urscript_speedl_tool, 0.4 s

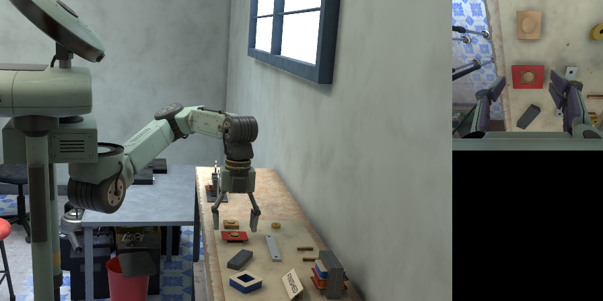R 46 478 1215, 0 100 0, 100 0 9, 82. Base. Camera 531, 1 23 97, 100 -5 0

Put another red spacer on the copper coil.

speedl(in_tool([-0.005, 0.000, 0.048, 0.00, 0.00, 0.00]), a=5)
rq_move(80)
set_base([0.000, 0.000, 0.000])
